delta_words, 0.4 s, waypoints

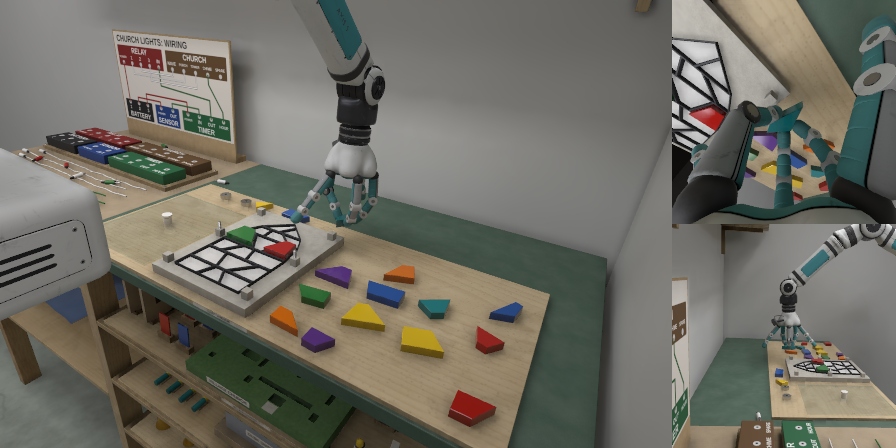R 37 351 756, -5 100 -6, 78 0 -62, 20, tips 0 -16 147, 107 -35 134, 11 15 147, -11 16 147, -108 -36 133. Base. Camera 438, 2 44 90, 100 -5 0

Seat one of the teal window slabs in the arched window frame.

R left 63 near 12 ccw 37 close 16t500504499i497501502m498497499r502497498l499500499 B500500500
